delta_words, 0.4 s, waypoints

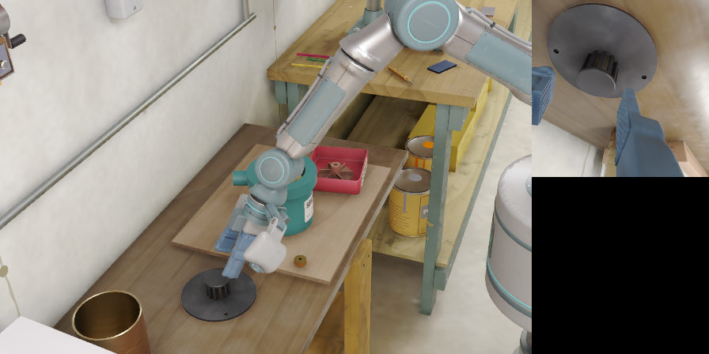R -130 931 1072, -45 88 -15, 29 -2 -96, 64. Base. Camera 1017, -4 55 83, 100 6 0

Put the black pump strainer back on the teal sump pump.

R left 31 down 57 near 2 tipaway 1 ccw 2 tipleft 1 B500500500
